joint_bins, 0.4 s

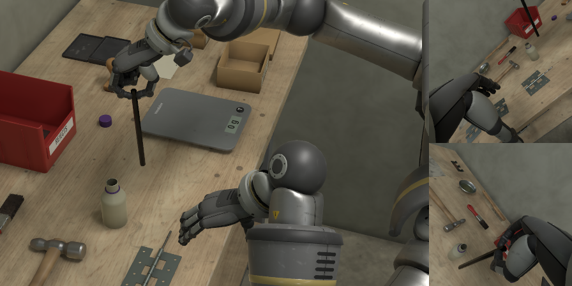R joints 113 14 -70 80 -116 88 -134, 688 41 272, 0 -1 -100, 96 28 0, 0, tips 15 30 91, 16 46 92, 5 38 54, -8 35 48, -18 35 44. L joints 66 60 -9 141 73 -115 53, 461 259 228, 0 0 -100, -100 0 0, 81, tips 13 10 103, 18 -89 104, 3 -90 105, -11 -90 102, -24 -88 86. Torso joints 208. Camera 281 934 1007, 21 -73 -65, -95 -30 3

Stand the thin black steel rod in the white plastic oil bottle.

131 106 120 97 117 116 120 0 128 130 126 128 125 126 128 128 127 128 128 128 128 129 127 129 128 128 128 128 128 128 255 128 128 128 128 128 128 128 128 128 128 128 128 128 128 128 128
